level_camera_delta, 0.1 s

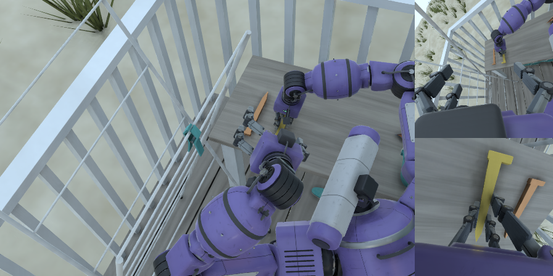R 98 1386 956, -12 99 11, -89 -15 43, 19. L 32 903 598, 0 51 86, 87 42 -24, 128. Camera 2054, -11 83 54, 99 14 0

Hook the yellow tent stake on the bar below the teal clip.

R505474493506500504490 L500500499
